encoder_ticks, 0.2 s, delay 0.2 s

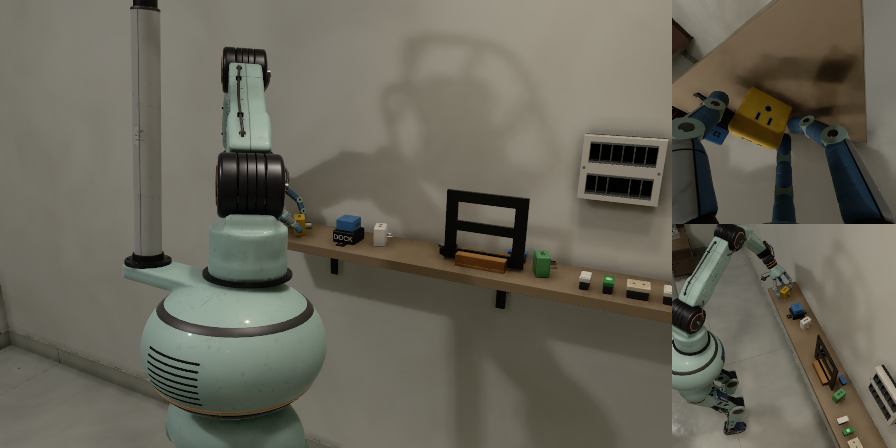R joints -42 50 85 -54 60 43, 501 261 31, 38 -52 -77, 81 58 0, 52, tips 0 -75 147, 12 7 147, -12 7 147. Torso joints 291. Base. Camera -827 -667 533, 82 49 -30, 51 -86 -1
1567,2613,3017,1437,2731,2539,52,0,-75,147,12,7,147,-12,7,147,291,0,0,2048

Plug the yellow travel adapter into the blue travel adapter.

1567,2613,3017,1437,2731,2539,26,0,-49,147,11,7,147,-12,7,147,291,0,0,2048
